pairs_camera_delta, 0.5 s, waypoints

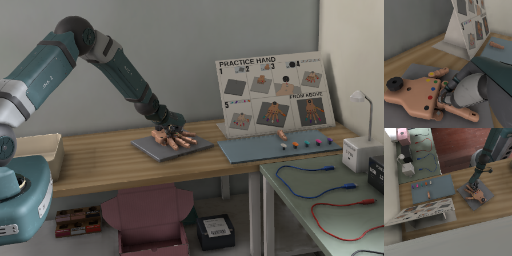R -76 21 1619, -18 61 77, 93 -15 33, 0, tips 15 43 125, 17 54 126, 6 44 68. Base. Camera 591, -6 -94 -32

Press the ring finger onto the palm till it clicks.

position x=+1 y=+10 z=+3 rotation rx=-0.2 ry=+0.4 rz=-0.7 thumb thumb_x=+2 thumb_y=+15 thumb_z=-7 index index_x=+3 index_y=-15 index_z=-7 middle middle_x=+0 middle_y=+0 middle_z=-1 | base forward=+0 left=+0 turn_left=-0.1
